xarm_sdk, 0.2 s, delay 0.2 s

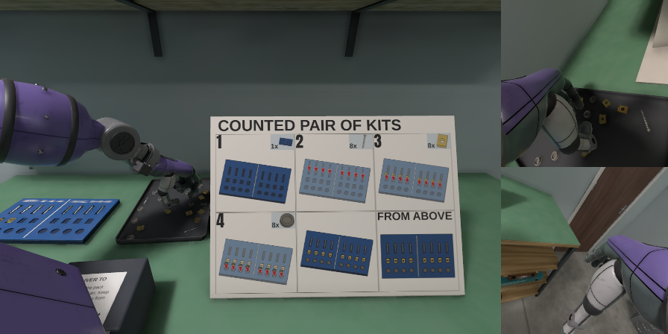R 332 -398 239, 18 0 -98, 98 0 18, 96, tips 15 -12 123, 21 106 124, 4 106 125, -13 107 122. L 420 525 32, 4 1 -100, -100 -8 -4, 14, tips 17 -27 106, 17 -68 108, 6 -44 74, -10 -40 66. Base. Head 45 27. Camera 195 65 369, 63 63 -45, 71 -71 0
right.set_servo_cartesian([332.3, -397.9, 239.1, 169.9, 0.0, 90.2])
right.set_gripper_position(850)
right.move_thumb(15.0, -12.1, 123.1)
right.move_index(21.1, 105.7, 124.2)
right.move_middle(4.0, 106.4, 125.3)
right.move_ring(-12.5, 106.8, 121.6)
left.set_servo_cartesian([420.4, 525.0, 31.8, -177.8, 0.3, -85.3])
left.set_gripper_position(122)
left.move_thumb(17.4, -26.9, 106.3)
left.move_index(17.1, -67.6, 108.2)
left.move_middle(6.2, -43.7, 74.0)
left.move_ring(-9.8, -40.3, 65.8)
base.move(0.0, 0.0, 0.0)
head.move(45.1, 26.5)

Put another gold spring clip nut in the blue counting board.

right.set_servo_cartesian([332.2, -397.9, 239.1, 169.9, 0.0, 90.2])
right.move_thumb(14.9, -12.0, 123.1)
right.move_index(21.1, 105.6, 124.3)
right.move_middle(3.9, 106.3, 125.3)
right.move_ring(-12.6, 106.7, 121.6)
left.set_servo_cartesian([421.9, 508.3, 5.3, -178.0, 0.1, -92.6])
left.set_gripper_position(124)
left.move_thumb(17.4, -26.6, 106.3)
left.move_index(17.1, -67.9, 108.1)
left.move_middle(6.1, -43.9, 73.4)
left.move_ring(-9.8, -40.1, 65.8)
